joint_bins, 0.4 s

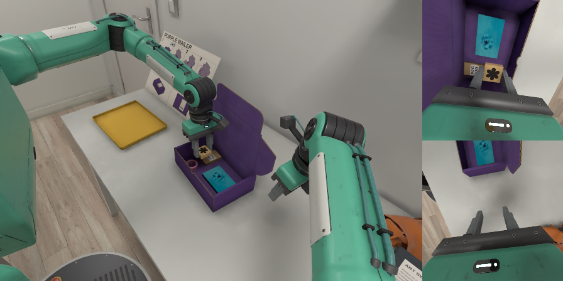R joints 88 48 -87 95 101 -81 -50, 620 -226 200, -3 27 -96, 99 10 0, 46. L joints 89 29 -102 101 88 -73 -12, 561 66 105, 0 -9 -100, -100 -10 1, 39. Torso joints 643. Base. Camera 294 -460 660, 37 66 -65, 88 -47 2

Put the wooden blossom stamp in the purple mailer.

128 128 128 128 128 128 128 107 115 128 123 124 116 137 125 85 128 128 128 128
